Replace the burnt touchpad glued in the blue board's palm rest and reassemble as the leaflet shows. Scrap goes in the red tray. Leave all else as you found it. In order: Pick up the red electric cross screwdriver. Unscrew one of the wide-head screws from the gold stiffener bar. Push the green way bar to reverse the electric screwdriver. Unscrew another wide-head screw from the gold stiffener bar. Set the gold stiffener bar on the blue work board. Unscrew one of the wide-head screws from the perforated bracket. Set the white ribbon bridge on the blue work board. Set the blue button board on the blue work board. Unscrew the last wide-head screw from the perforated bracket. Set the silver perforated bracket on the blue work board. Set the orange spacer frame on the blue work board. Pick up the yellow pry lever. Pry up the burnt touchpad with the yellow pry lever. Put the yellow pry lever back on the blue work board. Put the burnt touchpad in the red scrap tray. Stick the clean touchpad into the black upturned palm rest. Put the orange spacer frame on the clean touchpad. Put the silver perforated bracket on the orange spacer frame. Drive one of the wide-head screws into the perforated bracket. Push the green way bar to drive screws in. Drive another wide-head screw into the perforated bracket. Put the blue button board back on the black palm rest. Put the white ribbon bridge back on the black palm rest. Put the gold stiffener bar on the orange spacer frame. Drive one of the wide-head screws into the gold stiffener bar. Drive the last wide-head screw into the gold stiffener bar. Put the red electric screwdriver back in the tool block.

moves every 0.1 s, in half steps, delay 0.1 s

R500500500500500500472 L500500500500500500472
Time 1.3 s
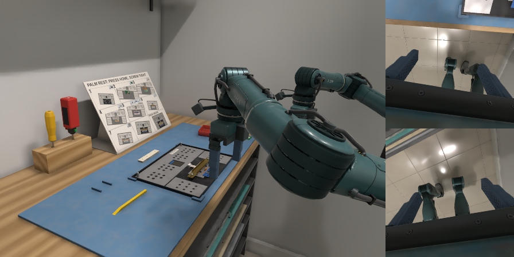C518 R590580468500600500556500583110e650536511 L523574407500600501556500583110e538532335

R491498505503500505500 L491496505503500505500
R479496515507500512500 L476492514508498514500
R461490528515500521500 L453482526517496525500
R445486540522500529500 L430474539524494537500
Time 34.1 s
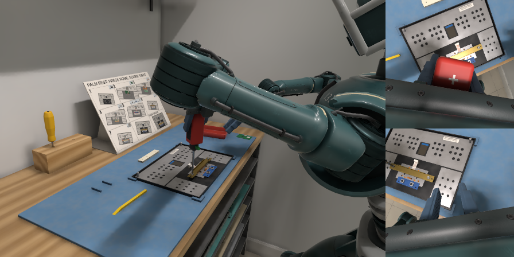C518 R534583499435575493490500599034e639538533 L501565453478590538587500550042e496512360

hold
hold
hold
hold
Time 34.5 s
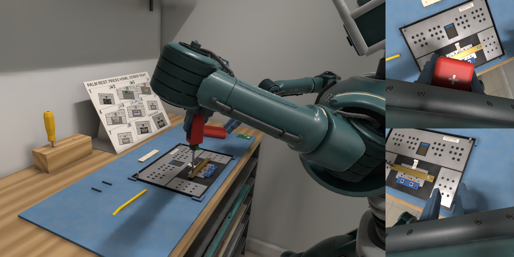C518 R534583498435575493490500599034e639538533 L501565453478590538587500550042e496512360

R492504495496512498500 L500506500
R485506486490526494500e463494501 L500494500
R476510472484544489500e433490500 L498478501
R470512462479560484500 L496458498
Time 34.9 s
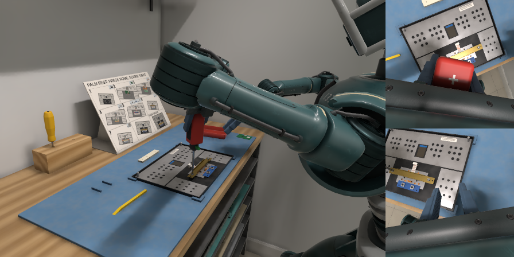C518 R532584497437577498503506600034e631537533 L501565453478590538587500550042e496511360

R466516455475572482500 L493444483
R464518451473580481500 L481438465500502500500e508484455
R464518447470582481500 L465458433500506500500e506502424
R466518446470580481500 L452482407502508499500e507524398
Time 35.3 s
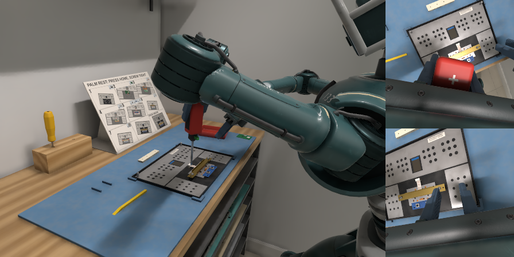C518 R526587488449585512549517586034e612538530 L499555449478590538587500550042e497509355

R465518444473580481500 L448496396500508500500e512536391
R466520443473580481500 L449498398500508500500e520540400
R466518443471580482500 L459496420500506500500e520534423
R465516441470580481500 L469498439497504499500e516524449
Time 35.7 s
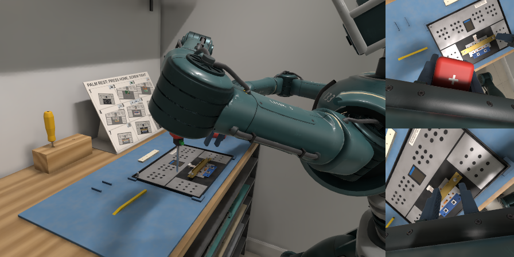C518 R518591475475596516593519531034e585540515 L488552426481590540590499544042e501517329

R465516441472578480500 L479498461498504501500e511516468
R467518445474574483500 L488498477e508510482
R472518454478560487500 L496498489e505500492
R481518467485544490500 Le501502497
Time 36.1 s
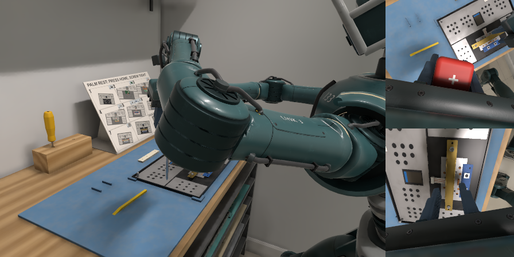C518 R510595462496600504596505473034e573545503 L484552418482590540591500542042e503519324

R489518481492524495500
R496520493497508499500
R500512500
R501504502
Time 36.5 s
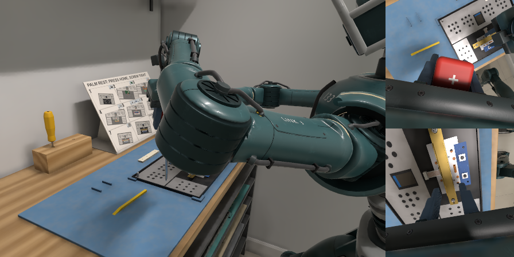C518 R508599459500600499591499458034e571547500 L484552418481590540591500542042e503520324

hold
hold
R498518501
R499534503
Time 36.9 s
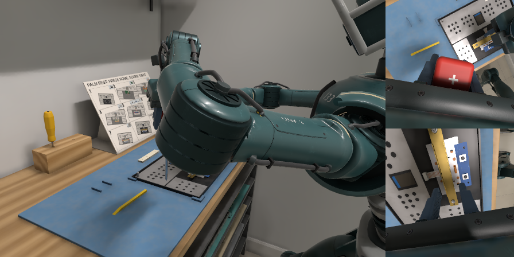C518 R508599459500600499591500459034e571547501 L484552418481590540591500542042e503520324

R499534503
R498522501
R500512500
R500504500
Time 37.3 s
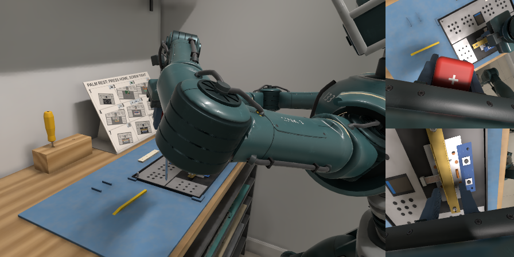C518 R508606459500600499591500459034e572550500 L484552418481590540591500542042e503520324

hold
R500500500500500500466
hold
hold
hold
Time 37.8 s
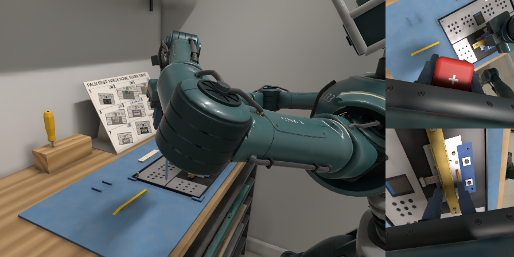C518 R508606459500600500591500459020e572550500 L484552418481590540591500542042e503520324

hold
hold
R500498500
R500492500
R500486500
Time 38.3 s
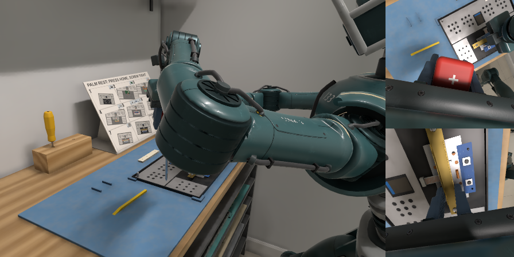C518 R508605459500600499591500459019e572550500 L484552418481590540591500542042e503520324

R500476500
R500470500
R500472500
R500482500
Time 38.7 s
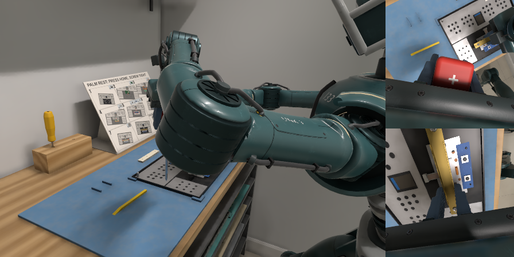C518 R508600459500600499591500459019e571548500 L484552418481590540591500542042e503520324

R500490500
hold
hold
hold
R514500515
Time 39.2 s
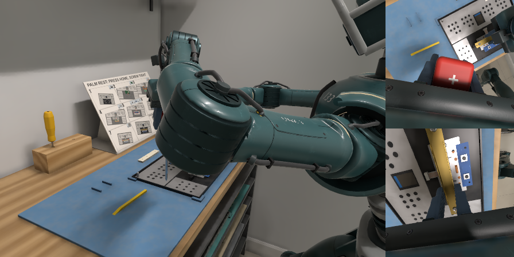C518 R508598459500600500591500459019e571547500 L484552418481590540591500542042e503520324

R527500533
R544500558
R558500578
R568500592
